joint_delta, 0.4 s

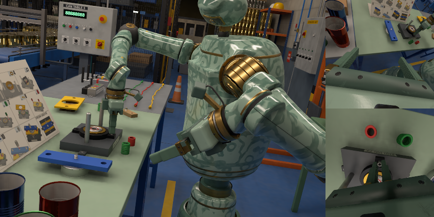R joints 110 19 -117 109 -108 76 -122, 411 -61 62, 0 1 -100, -13 99 1, 11. L joints -39 49 73 119 -95 99 -68, 309 462 215, 59 -55 -59, -60 -79 14, 110. Torso joints 324. Base. Camera 466 1118 470, -19 -95 -25, -98 16 13

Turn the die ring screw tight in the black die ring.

R465513540499455551977497 B500500500
